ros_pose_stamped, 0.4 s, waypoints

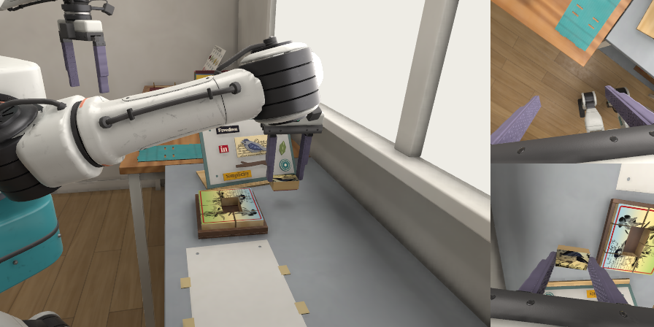R 556 -329 83, 10 10 -99, -69 72 0, 63. L 427 227 244, 0 0 -100, 0 -100 0, 128. Base. Camera -113 -662 422, 77 51 -39, 57 -82 3
right_pose: {position: {x: 0.5561, y: -0.3290, z: 0.0828}, orientation: {x: -0.371, y: 0.926, z: 0.026, w: 0.067}}
right_gripper: {position: 0.0629}
left_pose: {position: {x: 0.4273, y: 0.2272, z: 0.2439}, orientation: {x: 1.000, y: 0.000, z: 0.000, w: 0.001}}
left_gripper: {position: 0.1280}
base: {forward: 0.0000, left: 0.0000, turn_left: 0.000}

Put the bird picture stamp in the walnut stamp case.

right_pose: {position: {x: 0.5002, y: -0.2974, z: 0.0832}, orientation: {x: -0.679, y: 0.731, z: 0.049, w: 0.049}}
right_gripper: {position: 0.0529}
left_pose: {position: {x: 0.4275, y: 0.2271, z: 0.2439}, orientation: {x: 1.000, y: 0.000, z: 0.000, w: 0.000}}
base: {forward: -0.0001, left: 0.0000, turn_left: 0.000}
